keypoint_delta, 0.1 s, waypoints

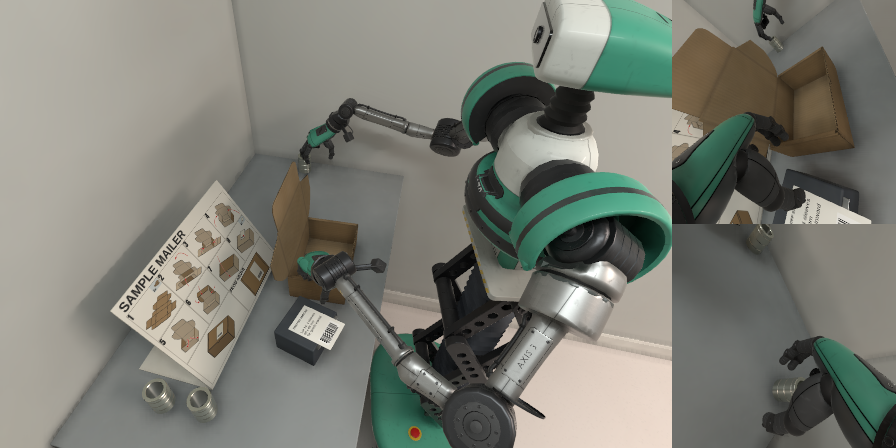R -47 769 1142, 1 97 23, -98 6 -19, 68, tips 15 5 124, 24 88 125, 6 88 125, -10 40 66, -21 40 59. L -27 740 556, -12 99 3, 24 6 -97, 68, tips 15 -5 124, 24 -88 126, 7 -88 125, -10 -40 66, -21 -39 59. Base. Camera 878, 1 69 72, 100 -2 0

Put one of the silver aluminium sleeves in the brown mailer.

R435517579520498477508498527t500500500i500500500m500500500r500500500l499500499 L499500499500500505502500496t500499500i500500500m500500500r500500500l500499499 B500500500
